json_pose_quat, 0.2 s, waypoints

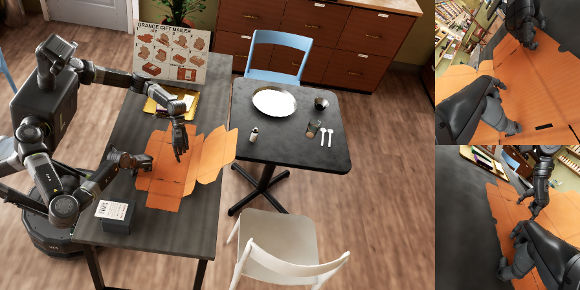R 454 -78 -1, 6 7 -100, 65 76 10, 30, tips 17 16 107, 16 78 107, 6 44 75, -10 41 66, -21 39 60. L 601 49 16, 19 3 -98, -17 99 0, 59, tips 15 4 124, 15 -98 125, 6 -44 74, -10 -40 66, -22 -39 59. Base. Camera 738 -1106 1385, 2 67 -74, 99 11 13
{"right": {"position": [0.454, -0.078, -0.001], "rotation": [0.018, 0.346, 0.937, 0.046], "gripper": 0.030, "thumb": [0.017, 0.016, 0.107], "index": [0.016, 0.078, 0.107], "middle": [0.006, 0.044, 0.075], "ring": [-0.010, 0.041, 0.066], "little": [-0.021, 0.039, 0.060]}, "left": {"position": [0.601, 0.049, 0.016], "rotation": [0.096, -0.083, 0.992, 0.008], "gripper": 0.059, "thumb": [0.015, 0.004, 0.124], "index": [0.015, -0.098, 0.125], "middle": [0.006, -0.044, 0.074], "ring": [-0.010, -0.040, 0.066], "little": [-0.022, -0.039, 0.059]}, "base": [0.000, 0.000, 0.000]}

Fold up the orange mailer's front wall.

{"right": {"position": [0.456, -0.079, 0.001], "rotation": [0.018, 0.345, 0.937, 0.048], "gripper": 0.029, "thumb": [0.014, 0.016, 0.107], "ring": [-0.010, 0.041, 0.065]}, "left": {"position": [0.599, 0.052, -0.003], "rotation": [0.086, -0.084, 0.993, 0.009], "gripper": 0.044, "thumb": [0.024, -0.009, 0.125], "index": [0.018, -0.085, 0.127], "middle": [0.006, -0.044, 0.075]}}
